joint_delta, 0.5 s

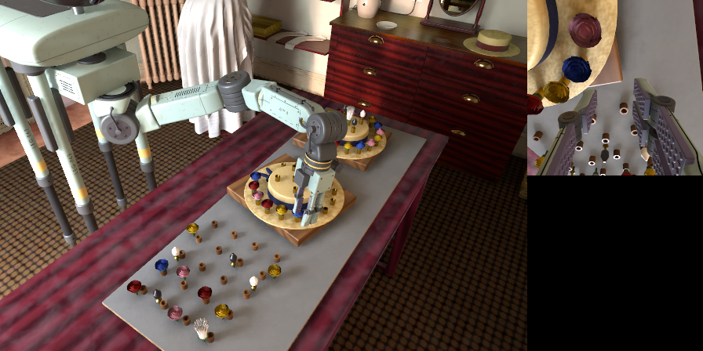R joints -41 105 88 64 -112 -98 88, 831 52 934, -7 -15 -99, 92 -39 0, 39. Torso joints 601. Base. Camera 1152 -604 1639, -44 64 -63, 82 57 1

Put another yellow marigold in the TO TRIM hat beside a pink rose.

R587495517519496541396500 B500500500
